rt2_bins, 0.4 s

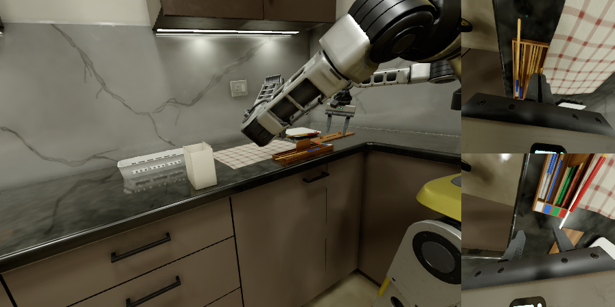R 561 -97 926, 18 6 -98, 68 71 17, 55. L 534 172 953, 23 -22 -95, 95 24 18, 4. Camera -257 542 1139, 95 -18 -27, -21 -97 -11

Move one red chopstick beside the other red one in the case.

0 161 115 124 96 89 205 169 142 135 100 114 125 123 254
